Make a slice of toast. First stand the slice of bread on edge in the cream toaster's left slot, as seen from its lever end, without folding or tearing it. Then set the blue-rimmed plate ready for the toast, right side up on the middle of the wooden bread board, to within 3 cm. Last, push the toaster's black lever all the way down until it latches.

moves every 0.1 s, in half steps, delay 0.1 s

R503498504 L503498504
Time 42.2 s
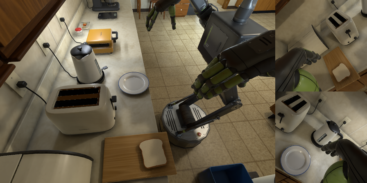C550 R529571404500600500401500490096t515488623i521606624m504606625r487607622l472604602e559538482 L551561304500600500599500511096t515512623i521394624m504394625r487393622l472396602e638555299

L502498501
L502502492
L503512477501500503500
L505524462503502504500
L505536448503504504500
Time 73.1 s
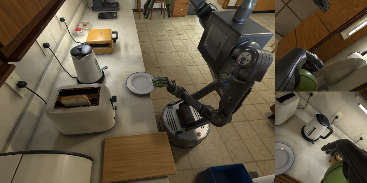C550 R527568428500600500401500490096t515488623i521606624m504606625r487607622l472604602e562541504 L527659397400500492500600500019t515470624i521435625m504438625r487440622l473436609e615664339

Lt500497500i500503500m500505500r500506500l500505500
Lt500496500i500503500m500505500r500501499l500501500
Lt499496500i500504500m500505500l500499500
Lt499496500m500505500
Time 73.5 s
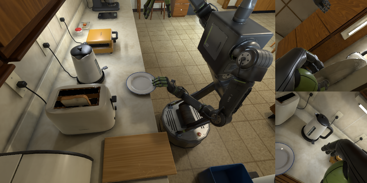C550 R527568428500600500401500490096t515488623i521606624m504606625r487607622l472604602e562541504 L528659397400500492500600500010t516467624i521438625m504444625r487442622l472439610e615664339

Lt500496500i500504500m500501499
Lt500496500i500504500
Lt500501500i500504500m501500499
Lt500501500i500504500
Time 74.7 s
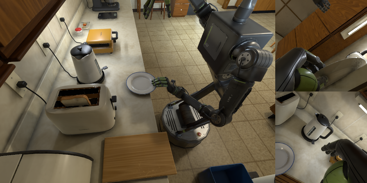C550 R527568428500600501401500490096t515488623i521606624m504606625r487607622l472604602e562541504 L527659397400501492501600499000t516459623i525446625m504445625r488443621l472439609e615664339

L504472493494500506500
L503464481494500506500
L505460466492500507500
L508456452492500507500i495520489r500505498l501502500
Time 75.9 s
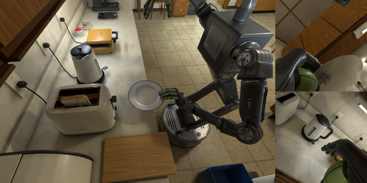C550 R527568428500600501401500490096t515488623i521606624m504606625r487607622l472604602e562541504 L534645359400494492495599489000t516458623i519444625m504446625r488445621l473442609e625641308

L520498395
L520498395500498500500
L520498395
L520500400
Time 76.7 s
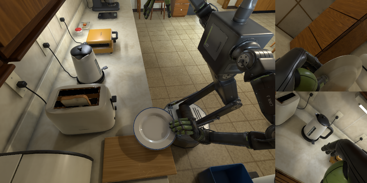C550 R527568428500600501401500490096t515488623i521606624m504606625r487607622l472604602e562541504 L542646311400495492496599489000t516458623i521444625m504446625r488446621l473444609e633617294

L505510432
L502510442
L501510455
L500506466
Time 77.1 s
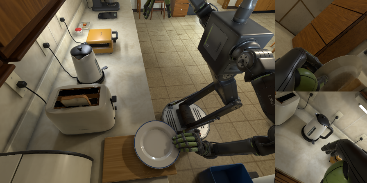C550 R527568428500600501401500490096t515488623i521606624m504606625r487607622l472604602e562541504 L542649297400496491497599489000t516458623i522444625m504446625r488446621l472444609e633617294

L501502478500498500500
L502500488t500471485i498522489l501501500
L503498495
hold
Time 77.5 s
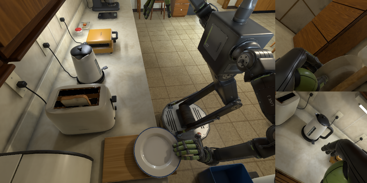C550 R527568428500600501401500490096t515488623i521606624m504606625r487607622l472604602e562541504 L542650292401497491498599489000t516458623i521444625m504446625r488446621l473444609e633617294

hold
hold
hold
L503496504500500504500
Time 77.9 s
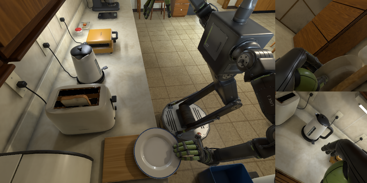C550 R527568428500600501401500490096t515488623i521606624m504606625r487607622l472604602e562541504 L542650292401497490498599489000t516458623i521444625m504446625r488446621l473444609e633617294

L502494505
hold
Lt499472486l501502499
hold
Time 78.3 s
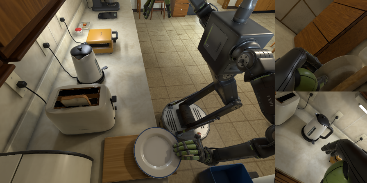C550 R527568428500600501401500490096t515488623i521606624m504606625r487607622l472604602e562541504 L542650292401495490496599489000t516458623i521444625m504446625r488446621l473444609e633618294

hold
L501498503
L499502502496500503500
L499506502495500502500
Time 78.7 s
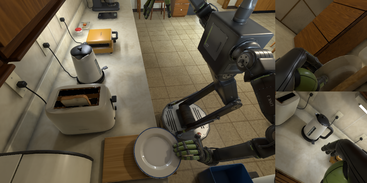C550 R527568428500600501401500490096t515488623i521606624m504606625r487607622l472604602e562541504 L542650292401495490496599489000t516458623i521444625m504446625r488446621l473444609e632619295

L500508500493500501500
L498508499494500503500
L498506499494500503500e491510504
L500506500494500503500
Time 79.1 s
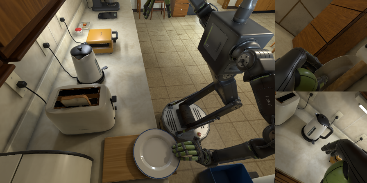C550 R527568428500600501401500490096t515488623i521606624m504606625r487607622l472604602e562541504 L541653292401494491495599484000t516458623i521444625m504446625r488446621l473444609e631621296

L500506500
L501508503
L501508503
L501496503
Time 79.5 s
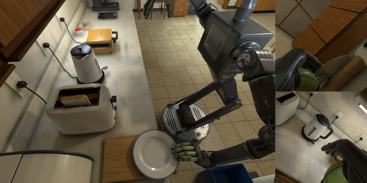C550 R527568428500600501401500490096t515488623i521606624m504606625r487607622l472604602e562541504 L541654291401493491495598482000t516458623i521444625m504446625r488446621l473444609e630623296

Lt498474486i499524488m500512493l500501500
hold
hold
hold
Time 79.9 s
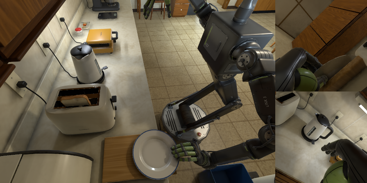C550 R527568428500600501401500490096t515488623i521606624m504606625r487607622l472604602e562541504 L541654291401493491495598482000t515458623i519443625m502446625r488446621l473444609e630623296

hold
L504496502500500500500t499481491i500517492m502509495r500501500
Lt500494498i500505498m501503499l500501500
Lt500501500i501499500m500499500r500499500l500499500
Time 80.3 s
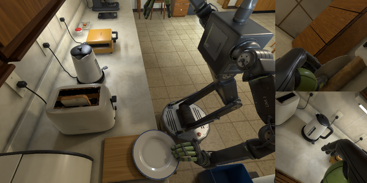C550 R527568428500600501401500490096t515488623i521606624m504606625r487607622l472604602e562542504 L541654291401494491495598482000t515458623i519444625m502446625r488446621l473444609e630622296

Lt500503500i501496500m499496500r500496500l500497500
L501498503t500505500i500495500m499493499r500495500l500494500
Lt500508501i501495500m500493499r500494500l500494500
Lt500510502i502497500m501496500l500494500
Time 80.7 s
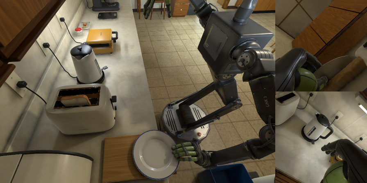C550 R527568428500600501401500490096t515488623i521606624m504606625r487607622l472604602e562541504 L541654291401493491495598482005t515460622i519439625m502441625r488441621l472440609e630622296

Lt500512502i502500500l500497500
Lt501514503m502499501r500498500l500498500
L505500503t501515503
L512500502t501518503i500498500m501498500r500497500l500497500
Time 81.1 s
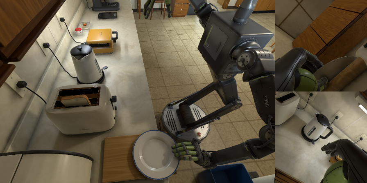C550 R527568428500600501401500490096t515488623i521606624m504606625r487607622l472604602e562541504 L541653291401493491494598482010t515462622i521438625m503437625r488437621l473435609e630622296

L521502502t501519503
L531504505t501522502i500495500m500496500r500496500l500496500
L538498505t500519501l500497500
L543490505t499500500i500496500m500496500r500496500l500496500
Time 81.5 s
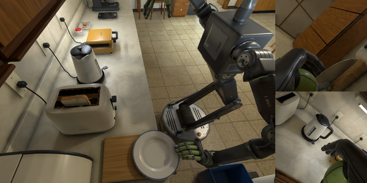C550 R527568428500600501401500490096t515488623i521606624m504606625r487607622l472604602e562541504 L546654292401493491495598483032t516482625i521434625m504434625r488434621l473432609e633619295

L539486508t499492500
L530484507
L516488504t500494499
hold
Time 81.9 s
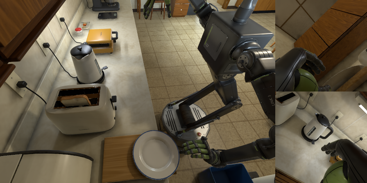C550 R527568428500600501401500490096t515488623i521606624m504606625r487607622l472604602e562542504 L553652293401494491495598482031t515478625i521432625m504432625r488431621l473429609e635615294

L502496501
hold
L502496501499498497500t500499500i500501500m500501500r500504500l500504500
L499492502502498492500t501491498i500505499m500503499
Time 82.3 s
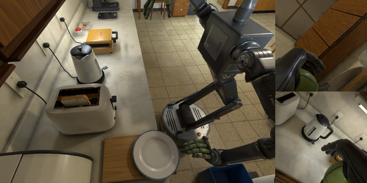C550 R527568428500600501401500490096t515488623i521606624m504606625r487607622l472604602e562542504 L553651293401494491495598482028t515475624i521431625m504431625r488431621l473428609e635614293

L499486502506498485500t500496500i500504500m500504500
L497480501511496472500t500489498i500506499m500503499
L496472500515494460500t502479493i500511497m500506498
L492466498519490449500t500497500i500502500m500502500
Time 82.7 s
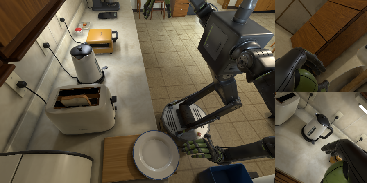C550 R527568428500600501401500490096t515488623i521606624m504606625r487607622l472604602e562542504 L552649292401510488512599488015t516467623i521437625m504435625r488435621l473432609e635600291

L488464498520490442500t501492498i500505499m500504500
L478466499521490441500t498515504i500493502m500497501
L464468499521488441500t499509503i500496501m500499501r500503500l500504500
L447474497519488440500t499504502i500498501m500500501
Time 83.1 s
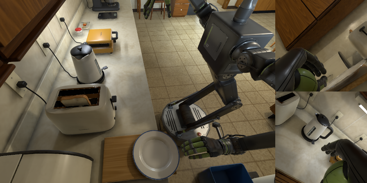C550 R527568428500600501401500490096t515488623i521606624m504606625r487607622l472604602e562542504 L548644291416552485552585506009t516463622i521439624m504437625r488435621l473432609e633570293

L432482495515490442500t500503501i500499500m500499500l500503500
L422492497511490449500t501493498i500504499m500502499e493476510
L418498496508492459500t500502501i500500501m500501500e479506498
L420502496506496472500i500500501
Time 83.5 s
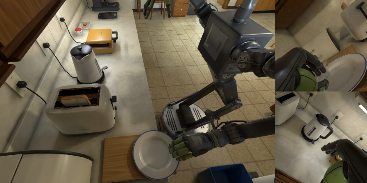C550 R527568428500600501401500490096t515488623i521606624m504606625r487607622l472604602e562542504 L534642290445582487580557520011t516465623i521439624m504437625r488438621l473436609e630562296

L429508493504496480500
L432510491502496488500
L437510491499496493500e427504508
L446510491498496495500e432502513
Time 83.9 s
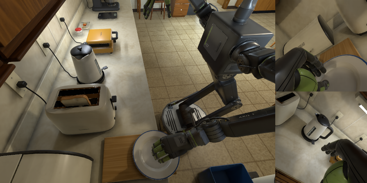C550 R527568428500600501401500490096t515488623i521606624m504606625r487607622l472604602e562541504 L520645289457590489587544523015t515468625i521438626m504438625r488438621l473436609e619562296

L455508491500498496500e446504512
L470506493
L481502497500498500500
L494500499
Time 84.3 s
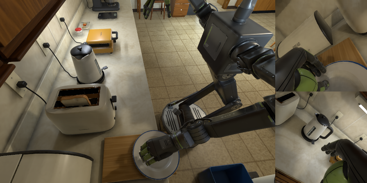C550 R527568428500600501401500490096t515488623i521606624m504606625r487607622l472604602e562541504 L509648288461591489588541524015t515468625i521438626m504438625r488438621l473436609e606563299

hold
L502496501
hold
hold
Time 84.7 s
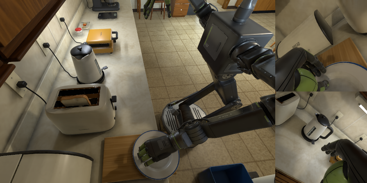C550 R527568428499600501401500490096t515488623i521606624m504606625r487607622l472604602e562541504 L509648288461591489588541525015t515468625i521438626m504438625r488438621l473436609e606563299

L499500502
L497504501
L497508501
L496508503
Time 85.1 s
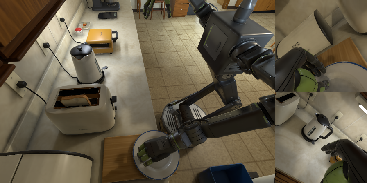C550 R527568428500600501401500490096t515488623i521606624m504606625r487607622l472604602e562541504 L508649288461591489588541525015t515468625i521438626m504438625r488438621l473436609e605564299

L497506501
L499506502
L501506503
L502508501
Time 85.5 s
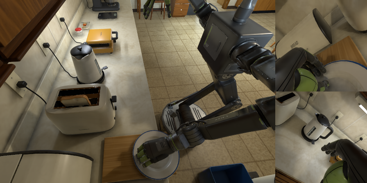C550 R527568428500600501401500490096t515488623i521606624m504606625r487607622l472604602e562541504 L507651288461591489588541525014t515468625i521438626m504438625r488438621l473436609e604566299

L502496501t500501500
hold
L501496503
hold
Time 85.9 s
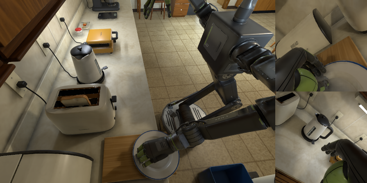C550 R527568428500600501401500490096t515488623i521606624m504606625r487607622l472604602e562541504 L507651288461591489588541525014t515468625i521438626m504438625r488438621l473436609e604566299

hold
hold
L490498501
L478498499
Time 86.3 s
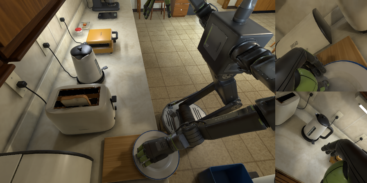C550 R527568428500600501401500490096t515488623i521606624m504606625r487607622l472604602e562541504 L507651288461591489588541525014t515468625i521438626m504438625r488438621l473436609e603566299

L467498498
L458496498
L454498498
L451500498
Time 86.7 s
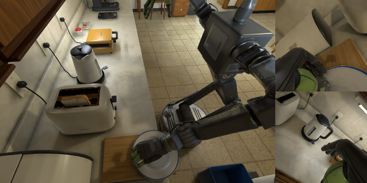C550 R527568428499600501401500490096t515488623i521606624m504606625r487607622l472604602e562541504 L500650287461591489588541525014t515469625i521439625m504439625r488438621l473436609e598567300

L454500498
L457500500t500499500
L464500499m500499501
L473496499
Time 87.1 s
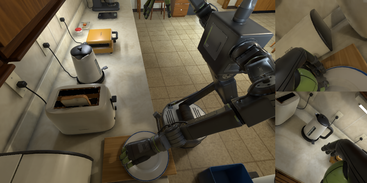C550 R527568428500600501401500490096t515488623i521606624m504606625r487607622l472604602e562541504 L489651287461591489588541525014t515468625i521439625m504439625r488438621l473436609e589571304

L488486501i501498500
L503474504t501499499
L518452510i500499500
L527438517i500501500
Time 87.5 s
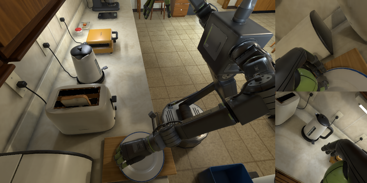C550 R527568428500600501401500490096t515488623i521606624m504606625r487607622l472604602e562541504 L487647287461591489588540525015t515468624i522437625m504438626r488438621l473436609e589567305

L522454514t500501500m500500499
Li500501500
hold
hold
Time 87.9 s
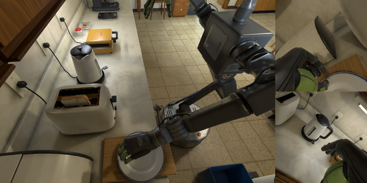C550 R527568428499600500401499490096t515488623i521606624m504606625r487607622l472604602e562541504 L490640288461591489588541525014t515468624i521438625m504438625r488438621l473436609e592562306

hold
hold
L502484508499500502500t500507500i500493500m500493500r500493500l500493500
L501472514498502504500
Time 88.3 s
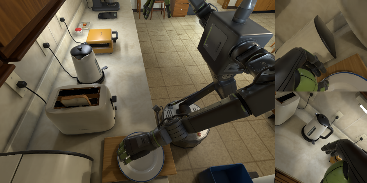C550 R527568428500600501401500490096t515488623i521606624m504606625r487607622l472604602e562541504 L490640288461591489588541525015t515468624i521438625m504438625r488438621l473436609e592562306

L502454526498504508500
L503444540498504512500
L505438562496506516500
L508440586496510520500
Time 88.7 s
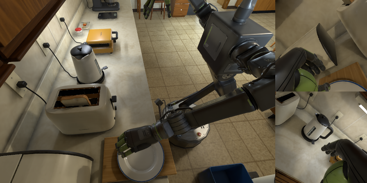C550 R527568428500600501401500490096t515488623i521606624m504606625r487607622l472604602e562541504 L490630295454588489585548522028t515475624i521432625m504431625r488431621l473429609e596556307

L513446607495512527500e519486499
L515456619495512531500e508496498
L511464619495512529500e492504502
L503474608496512525500e479518500
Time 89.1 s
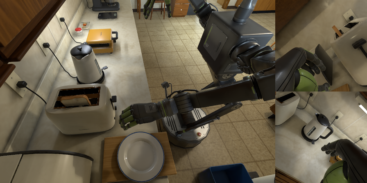C550 R527568428500600501401500490096t515488623i521606624m504606625r487607622l472604602e562541504 L492619318436576490575565513028t515475624i521431625m504431625r488431621l473429609e598554307

L485484587496510520500e467526503
L470492563497506514500e454522514
L461502543e450516521
L458504527e458514518
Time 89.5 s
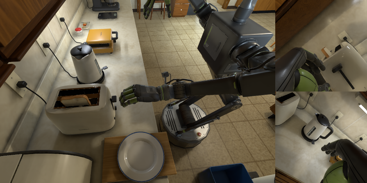C550 R527568428500600501401500490096t515488623i521606624m504606625r487607622l472604602e562541504 L487617335426567492567574507028t515475624i521431625m504431625r488431621l473429609e590557309

L468504517e472516510
L481502510e483518502
L493498505
L501498503
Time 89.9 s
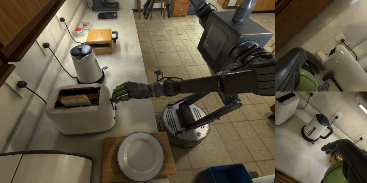C550 R527568428500600501401500490096t515488623i521606624m504606625r487607622l472604602e562541504 L480618338427567492567574507028t515475624i521431625m504431625r488431621l473429609e586560311

hold
hold
L499502502
L496510503
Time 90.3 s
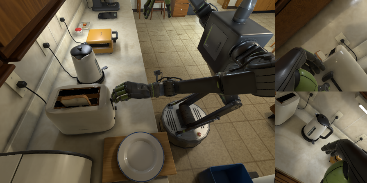C550 R527568428500600501401500490096t515488623i521606624m504606625r487607622l472604602e562541504 L480618338426567492567574507028t515475624i521431625m504431625r488431621l473429609e585561311

L495524502499498502500
L495536502
L497548501502498501500
L501556503
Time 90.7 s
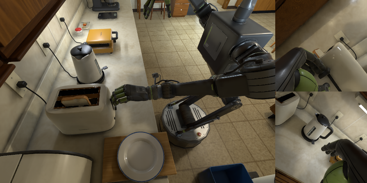C550 R527568428500600501401500490096t515488623i521606624m504606625r487607622l472604602e562541504 L479625338426567491566575507028t515475624i521431625m504431625r488431621l473429609e581566311

L502560501e472536510
L502556501e469522520
L502542501i499500500e470506527
L502528501m500501501e473494529
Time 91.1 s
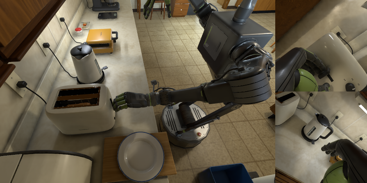C550 R527568428500600501401500490096t515488623i521606624m504606625r487607622l472604602e562541504 L479636338426566492566575508029t515475624i521431625m504430625r488431621l473429609e577571313

L501510503
hold
Li501500500
Lm500500499
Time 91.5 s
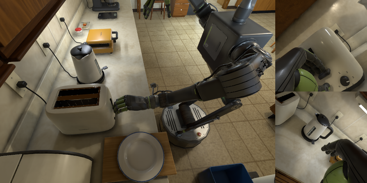C550 R527568428500600501401500490096t515488623i521606624m504606625r487607622l472604602e562541504 L478640338426567492566575508029t515475624i520431625m504431626r488431621l473429609e574570317

L502498501
L502498501
L502498501
L503498499
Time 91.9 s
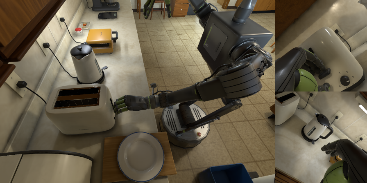C550 R527568428500600501401500490096t515488623i521606624m504606625r487607622l472604602e562541504 L478640338426567492566575508029t515475624i521431625m504431625r488431621l473429609e574570317

hold
hold
hold
L501500503
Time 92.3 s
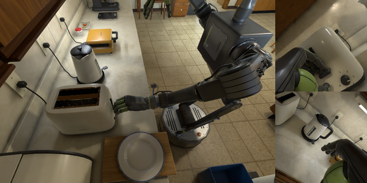C550 R527568428500600501401500490096t515488623i521606624m504606625r487607622l472604602e562541504 L479640338426567492566575508029t515475624i521431625m504431625r488431621l473429609e574570316

L501504503e489498512
L504506502e485494519
L504508502498500499500e485494519
L502510501e488498514
